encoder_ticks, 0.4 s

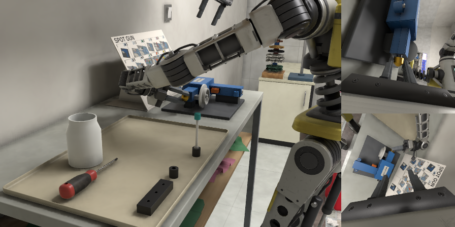R joints 101 23 -72 96 98 -85 -74, 441 19 334, 19 39 -90, 44 79 43, 54. L joints 56 30 -66 46 130 -102 -37, 441 141 62, -52 -79 -34, -40 -13 91, 25. Torso joints 466. Base. Camera -328 1050 391, 64 -70 -31, -74 -68 1
3197,2306,1224,3145,3159,1077,1203,54,2689,2386,1298,2577,3529,886,1630,25,466,0,0,2048

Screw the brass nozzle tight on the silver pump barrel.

3197,2306,1224,3145,3159,1077,1204,54,2683,2441,1304,2694,3489,966,1635,0,466,0,0,2048
